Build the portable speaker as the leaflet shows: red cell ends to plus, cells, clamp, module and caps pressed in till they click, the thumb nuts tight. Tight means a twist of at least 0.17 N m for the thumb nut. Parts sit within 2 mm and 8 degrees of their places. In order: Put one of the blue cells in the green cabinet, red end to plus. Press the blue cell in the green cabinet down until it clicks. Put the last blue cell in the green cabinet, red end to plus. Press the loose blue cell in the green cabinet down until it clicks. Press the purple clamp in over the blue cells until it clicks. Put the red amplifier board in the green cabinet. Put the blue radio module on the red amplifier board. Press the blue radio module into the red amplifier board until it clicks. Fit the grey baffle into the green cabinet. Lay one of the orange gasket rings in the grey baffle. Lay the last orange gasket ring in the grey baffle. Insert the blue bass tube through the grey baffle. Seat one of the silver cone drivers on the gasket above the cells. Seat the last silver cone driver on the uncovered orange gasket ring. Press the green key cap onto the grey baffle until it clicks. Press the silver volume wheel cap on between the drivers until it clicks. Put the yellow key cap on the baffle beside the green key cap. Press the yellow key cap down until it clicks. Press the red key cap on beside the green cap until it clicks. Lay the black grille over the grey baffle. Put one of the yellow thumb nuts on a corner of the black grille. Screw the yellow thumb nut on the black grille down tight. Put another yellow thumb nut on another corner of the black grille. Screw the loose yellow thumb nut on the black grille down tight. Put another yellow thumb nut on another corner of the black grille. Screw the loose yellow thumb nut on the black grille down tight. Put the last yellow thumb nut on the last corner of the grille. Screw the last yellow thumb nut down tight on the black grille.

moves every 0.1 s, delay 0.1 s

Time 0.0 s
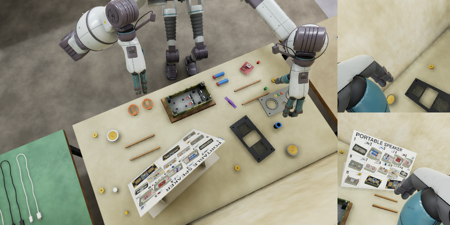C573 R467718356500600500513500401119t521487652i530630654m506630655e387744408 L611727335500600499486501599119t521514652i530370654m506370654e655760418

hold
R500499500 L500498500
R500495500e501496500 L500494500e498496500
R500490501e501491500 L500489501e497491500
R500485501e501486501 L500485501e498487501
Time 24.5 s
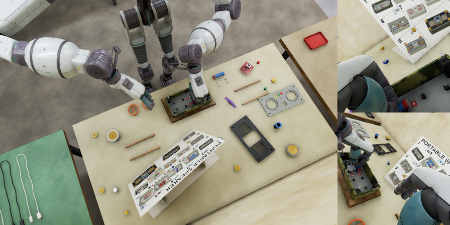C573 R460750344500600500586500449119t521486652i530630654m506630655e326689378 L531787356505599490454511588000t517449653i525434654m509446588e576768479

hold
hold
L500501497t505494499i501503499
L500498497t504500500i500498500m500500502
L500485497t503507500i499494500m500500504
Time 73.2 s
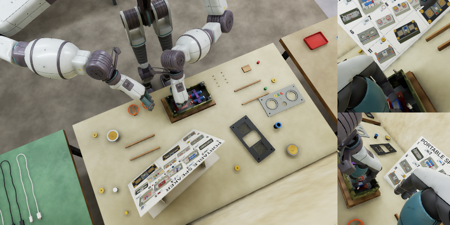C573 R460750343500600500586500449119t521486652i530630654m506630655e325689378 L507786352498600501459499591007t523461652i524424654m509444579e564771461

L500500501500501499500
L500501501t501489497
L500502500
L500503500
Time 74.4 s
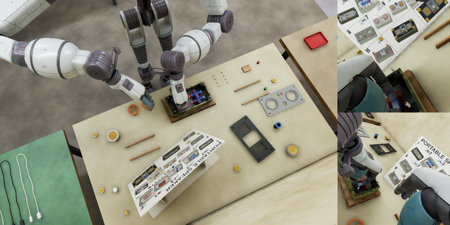C573 R460750343500600500586500449119t521486652i530630654m506630655e325689378 L507788352499600501461499592006t522461652i524424654m509444579e564771462

L500506501
hold
hold
hold
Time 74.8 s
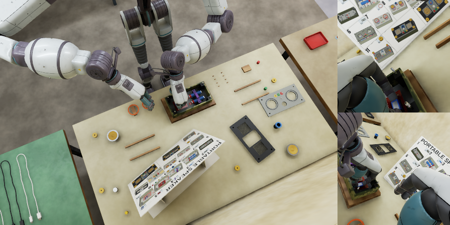C573 R460750343500600500586500448119t521486652i530630654m506630655e325689378 L507788352499600501461498592006t522461653i524425654m509444579e564771462

hold
L500500500500500500500
hold
hold
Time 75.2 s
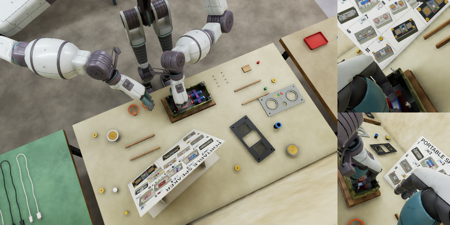C573 R460750343500600500586500448119t521486652i530630654m506630655e325689378 L507788352499600502461498592006t522461653i524425654m509444579e564771462

hold
hold
L500500500
hold
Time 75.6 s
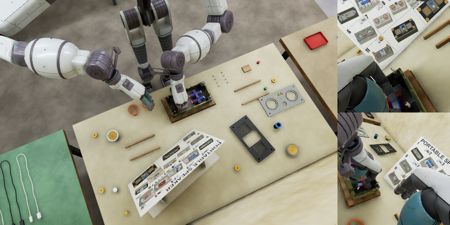C573 R460750343500600500586500448119t521486652i530630654m506630655e325689378 L507788352499600502461498592006t522461653i524425654m509444579e564771462

hold
hold
L500501500t501492498i501507498
L500504500t500497499i500503499
L500507500t500501500i500499500
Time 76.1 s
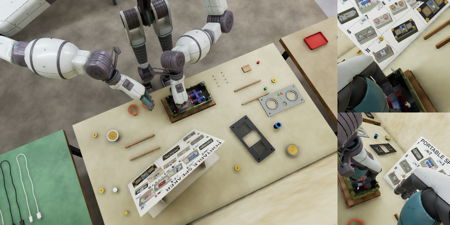C573 R460750343500600500586500449119t521486652i530630654m506630655e325689378 L507788352499600502461498592007t522462653i524425654m509444579e564771462

L500507501
Lt500501500i500499500
L499506501499501499500i500499500
L499505501
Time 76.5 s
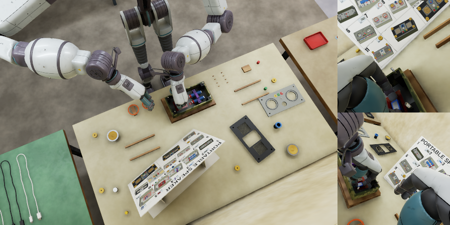C573 R460750343500600500586500448119t521486652i530630654m506630655e325689378 L507788352498600503461497592008t522462653i524423654m509444579e564771461

L500501502
L500496502t501501500
L500491501497500499500
L500490500496500498500t500502500
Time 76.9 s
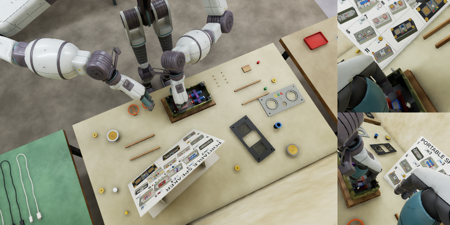C573 R460750343500600500586500448119t521486652i530630654m506630655e325689378 L507787352499600502461498592009t522463653i524422654m509444579e564771461

L500494500
hold
Lm500500502
Li500499500m500503505
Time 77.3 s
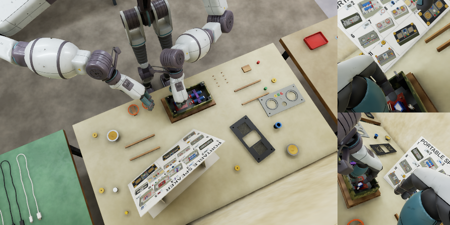C573 R460750343500600500586500448119t521486652i530630654m506630655e325689378 L507785352501600499461501592010t522464653i524422654m509444579e564771461

L500500500i499499501m500501514
Lt500496501i500502501
Li500504500
Lt500496500i501506500
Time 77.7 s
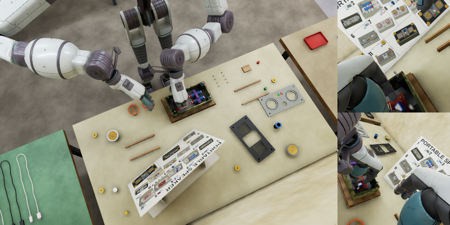C573 R460750343500600500586500448119t521486652i530630654m506630655e325689378 L507785352501600499461501592007t522461654i524423655m509446593e564771461

Lt499494500i500506500
Li500505500
Lt500495500i501506500
Lt500495500i501506500
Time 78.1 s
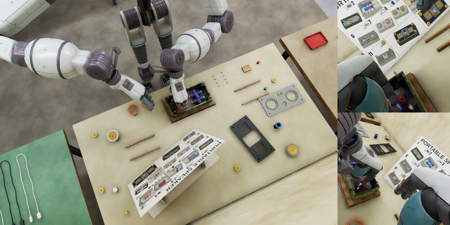C573 R460750343500600500586500448119t521486652i530630654m506630655e325689378 L507785352501600499461501592000t521456654i524429655m509445593e564771461

L500502500t500495500i501505500
L500505500t500495500
L500507500t500496498i501506498
L500508500t501493497i501508497m500500498
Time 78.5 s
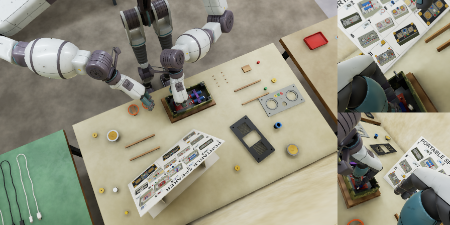C573 R460750343500600500586500449119t521486652i530630654m506630655e325689378 L507785352501600499461501592000t521453654i525434656m509445593e564771461

Li501507498m500500497
Lt501492498i501507498
L500506501t501491498i501507498m500501497
Lt501490497i501508497
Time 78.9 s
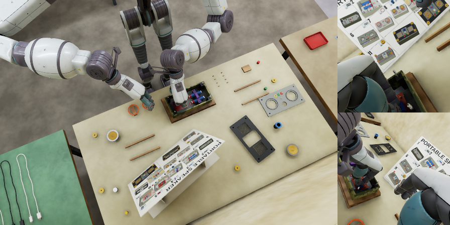C573 R460750343500600500586500449119t521486652i530630654m506630655e325689378 L507786352500600499461501592000t521453653i525436655m509445590e564771462

L500506500t501489497i501509497m500500498
Lm500500498
Lt502488496i502511496
Lt502487496i502511496
Lt502486495i502512495m500500499
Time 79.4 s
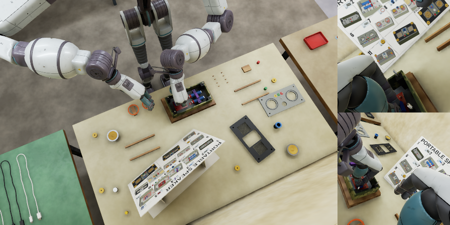C573 R460750343500600500586500449119t521486652i530630654m506630655e325689378 L507786352500600499461501592000t521452654i525437655m509446587e564771462

Lt502485495i502513495
Lt502484495i502514495m500500499
L500507500t502483494i503515494
hold
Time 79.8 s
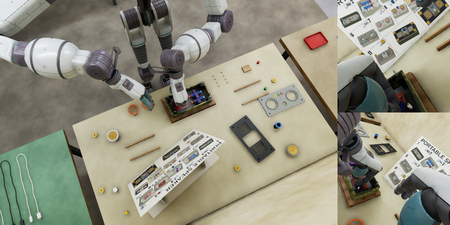C573 R460750343500600500586500449119t521486652i530630654m506630655e325689378 L507786352500600499461501592000t521452653i525437655m509446586e564771462

L500508500t502481493i503517493m500499499
L499509500
Lt502479492i503519492m500500498
hold
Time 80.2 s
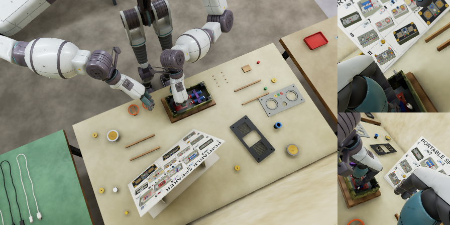C573 R460750343500600500586500449119t521486652i530630654m506630655e325689378 L507786352500600499461501592000t521452653i525437655m509445585e564771462

Lt503478491i504521491
L499510500
Lt503476490i503522490m500500499
L499509501
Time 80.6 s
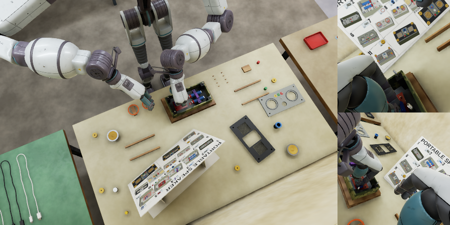C573 R460750343500600500586500448119t521486652i530630654m506630655e325689378 L507786352500600498461502592000t520453653i525437655m509446584e564771462

Lt504474490i505524489m500499499
Lt504473490i505525489m500499499
Lt504472489i505526488
hold
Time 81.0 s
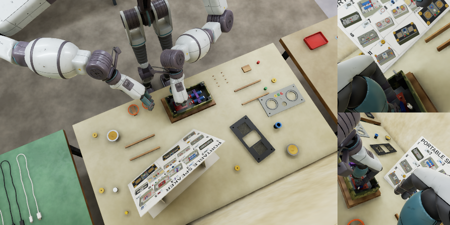C573 R460750343500600500586500449119t521486652i530630654m506630655e325689378 L507786352500600498461502592000t520452653i525437655m509445582e564771462

L500509500t504471488i505527487m500500499
L500501499500500500500t505470487i506528486
L500503500
L499505500501500500500t505468486i506530485m500500499
L499502501
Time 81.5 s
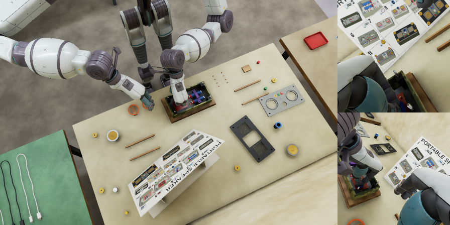C573 R460750343500600500586500448119t521486652i530630654m506630655e325689378 L507786352500600498461502592000t520453653i525437654m509445581e564771462

L499499501t505466485i506531484m500500499
L500497500
L500497500t506465484i507533483m500500499
Lt506466484i506533482
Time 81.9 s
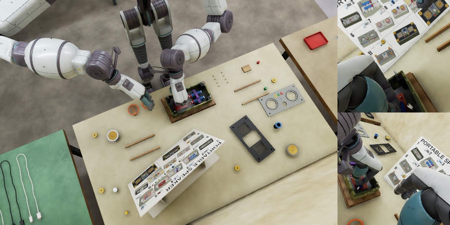C573 R460750343500600500586500448119t521486652i530630654m506630655e325689378 L507785352500600499461501592000t519450653i526438654m509445580e564771462

Lt506469486i506530485m500499498
Lt507466484i507533483
Lm500500499
Lt504481493i503517493m500500501
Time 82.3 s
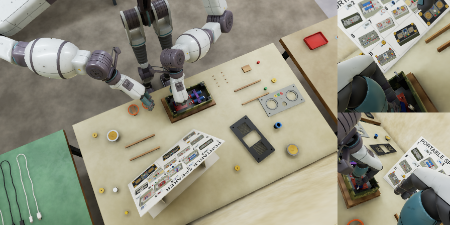C573 R460750343500600500586500449119t521486652i530630654m506630655e325689378 L507785352500600499461501592000t519450653i525438654m509444578e564771462

Lt503494499i500503499m500501504
Lt503490498i501507498m500501506
Lt504480493i503517493
Lt503493499i501504499
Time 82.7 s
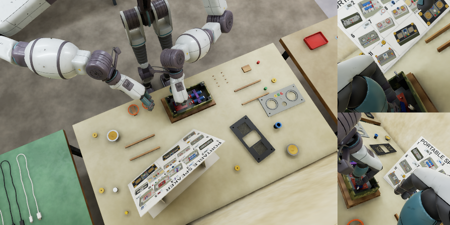C573 R460750343500600500586500449119t521486652i530630654m506630655e325689378 L507785352500600499461501592000t519451653i525437655m509445583e564771462

Lt503498500i500497501m500501504
Lm500501506
L500501500m500500506
Lt502497499m500500504
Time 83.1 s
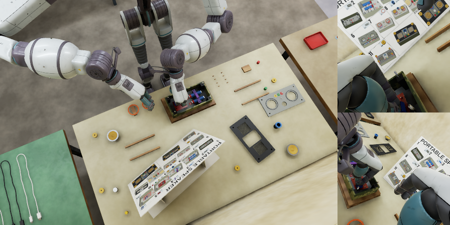C573 R460750343500600500586500448119t521486652i530630654m506630655e325689378 L507785352500600499461501592000t519451654i525435655m509446588e564771462

Li500501500
Lt502495499i500503499m500500501
Lt503486496i502512496m500500499
Lt505472489i505526489m500500496
